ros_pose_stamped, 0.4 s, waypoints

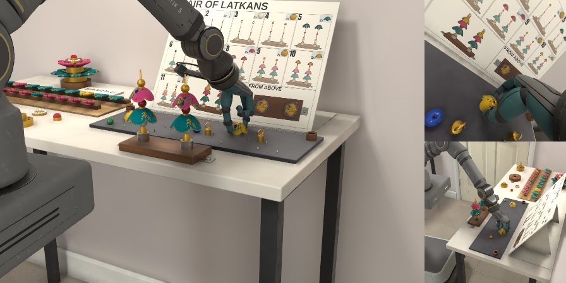R 613 -165 22, 2 -1 -100, 91 -42 2, 19, tips 12 17 104, 12 60 105, 6 37 60. Camera -422 -512 344, 89 35 -31, 36 -93 0
pose: {position: {x: 0.6134, y: -0.1654, z: 0.0224}, orientation: {x: 0.843, y: 0.537, z: 0.004, w: 0.011}}
gripper: {position: 0.0188}
thumb: {thumb_x: 0.0125, thumb_y: 0.0170, thumb_z: 0.1042}
index: {index_x: 0.0123, index_y: 0.0599, index_z: 0.1053}
middle: {middle_x: 0.0057, middle_y: 0.0371, middle_z: 0.0602}

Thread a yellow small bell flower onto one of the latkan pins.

pose: {position: {x: 0.6471, y: -0.1754, z: 0.0222}, orientation: {x: 0.847, y: 0.531, z: 0.004, w: 0.011}}
gripper: {position: 0.0037}
thumb: {thumb_x: 0.0125, thumb_y: 0.0206, thumb_z: 0.1036}
index: {index_x: 0.0126, index_y: 0.0569, index_z: 0.1048}
middle: {middle_x: 0.0057, middle_y: 0.0370, middle_z: 0.0600}
